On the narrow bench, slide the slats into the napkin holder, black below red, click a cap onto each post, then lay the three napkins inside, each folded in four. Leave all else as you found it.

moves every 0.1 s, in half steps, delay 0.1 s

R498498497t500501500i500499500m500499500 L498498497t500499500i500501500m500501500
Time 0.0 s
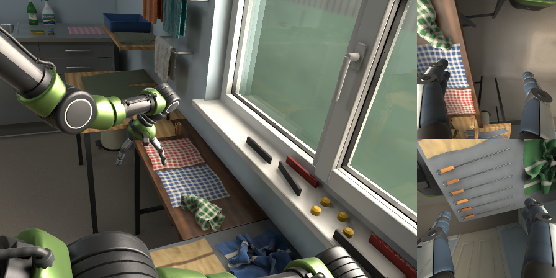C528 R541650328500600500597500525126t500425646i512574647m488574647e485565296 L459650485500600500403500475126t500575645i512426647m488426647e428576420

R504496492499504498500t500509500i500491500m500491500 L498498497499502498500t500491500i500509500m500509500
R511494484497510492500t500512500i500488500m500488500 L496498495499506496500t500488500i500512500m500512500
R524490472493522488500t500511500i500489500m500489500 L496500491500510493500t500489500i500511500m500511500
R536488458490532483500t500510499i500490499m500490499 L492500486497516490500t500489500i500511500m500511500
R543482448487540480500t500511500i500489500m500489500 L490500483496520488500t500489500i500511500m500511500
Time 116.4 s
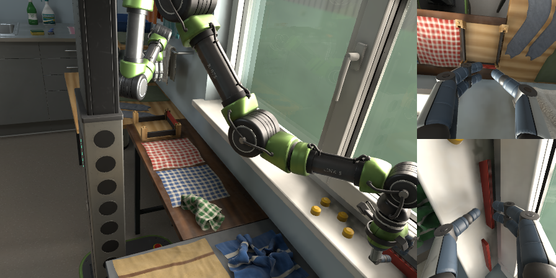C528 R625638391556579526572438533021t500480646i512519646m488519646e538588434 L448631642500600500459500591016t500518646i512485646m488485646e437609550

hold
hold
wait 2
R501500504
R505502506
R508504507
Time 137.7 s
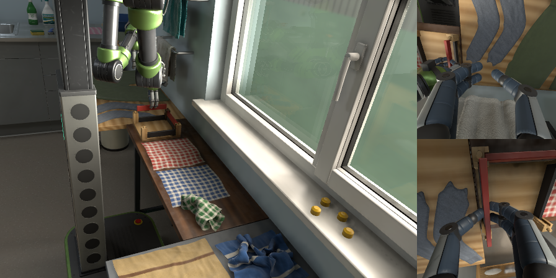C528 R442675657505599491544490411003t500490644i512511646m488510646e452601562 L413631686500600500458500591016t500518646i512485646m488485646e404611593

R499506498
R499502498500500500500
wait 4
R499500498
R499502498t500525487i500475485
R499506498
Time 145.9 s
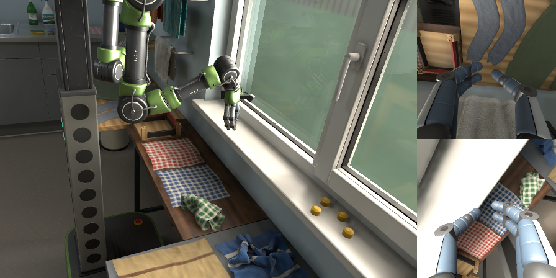C528 R538634537513598487460493409020t500481645i512518646m488518647e446613513 L414631686500600500458500591016t500518646i512485646m488485646e404611593

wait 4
R498500501
hold
hold
hold
R522496459500508497500
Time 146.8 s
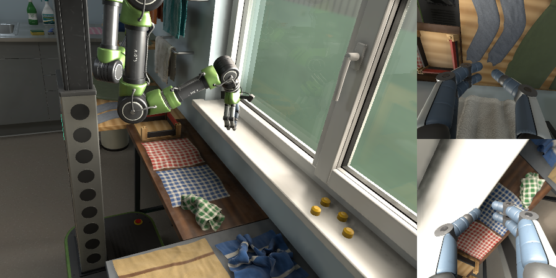C528 R538634537513598487460493409020t500481645i512518646m488518647e446613513 L413631686500600500458500591016t500518646i512485646m488485646e404611593

R545492421502514493500
R566488385504520492500
R571486371504522489500
R572486366504522489500
R569486365504522489500
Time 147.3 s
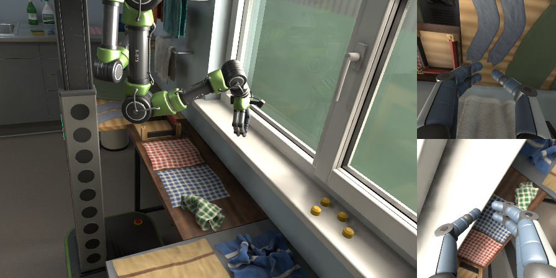C528 R548633521516598488451497413020t500481645i512518646m488518647e451613515 L413631686500600500458500591016t500518646i512485646m488485646e404611593

R566486365504520489500
R565484363503520488500
R562484363503520488500
R561482361503520488500
R558480361503520488500
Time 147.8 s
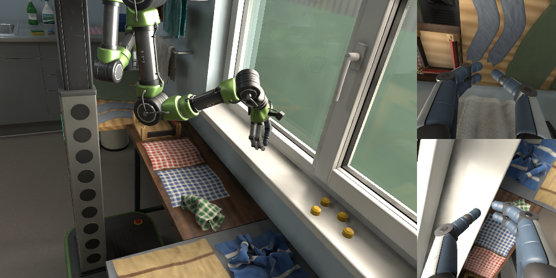C528 R562630495521597489439504421020t500481645i512518646m488518647e463613512 L414631686500600500458500591016t500518646i512485646m488485646e404611593

R554478359503518488500
R551478359503518488500
R550476360503518488500
R547474360503518488500
R547472360504516489500
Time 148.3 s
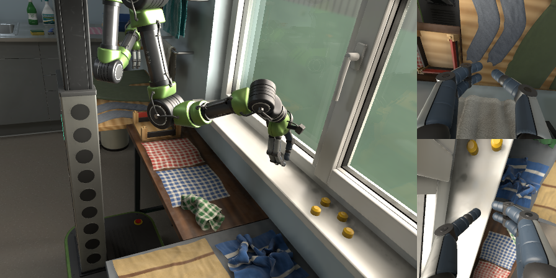C528 R573626467527596489430512429020t500481645i512518646m488518647e477610502 L414631686500600500458500591016t500518646i512485646m488485646e404611593

R545468361504516489500
R544466359504516489500
R543464360503516488500
R543462360503516488500
R542460363504516489500
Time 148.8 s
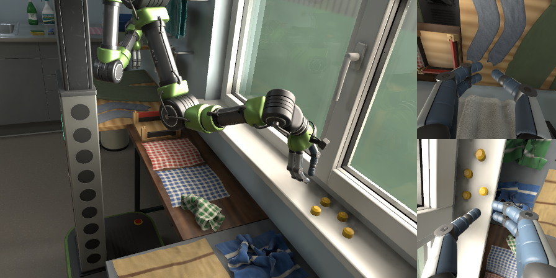C528 R583621440533594489424519438020t500481645i512518646m488518647e488603488 L414631686500600500458500591016t500518646i512485646m488485646e404611593

R541458362504516489500
R539456363506516488500
R539454363505516486500
R541452364505516486500
R539452366506516488500
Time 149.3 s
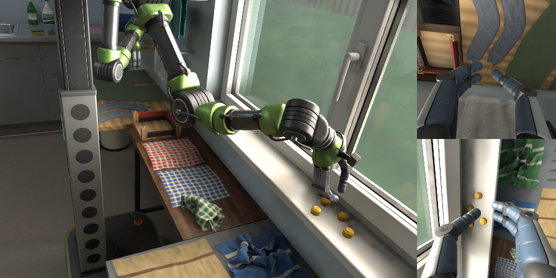C528 R593613412539592489420528447020t500481645i512518646m488518647e498591471 L414631685500600500458500591016t500518646i512485646m488485646e404611593

R537456372504518489500
R532460383504518489500
R525468404503516490500
R517474427502514493500
R508484454
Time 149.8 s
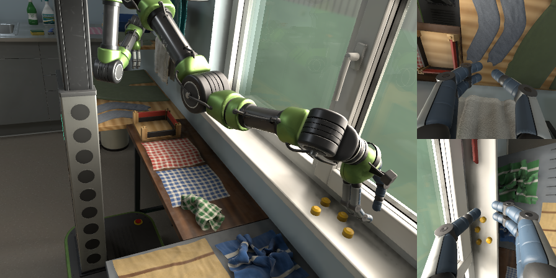C528 R600606389544589488417535457020t500481645i512518646m488518647e505572455 L414631685500600500458500591016t500518646i512485646m488485646e404611593

hold
hold
hold
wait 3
R495496504
R495494504
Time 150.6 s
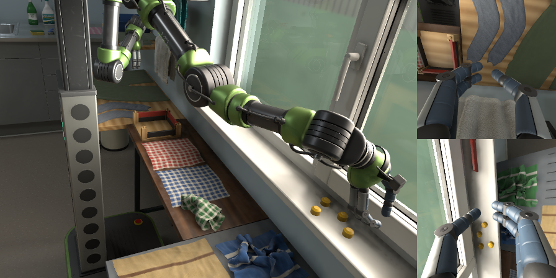C528 R601604384544589487416536460020t500481645i512518646m488518647e507566451 L414631685500600500458500591016t500518646i512485646m488485646e404611593

hold
hold
hold
R497498502 B500499500
B504492500
B510479499
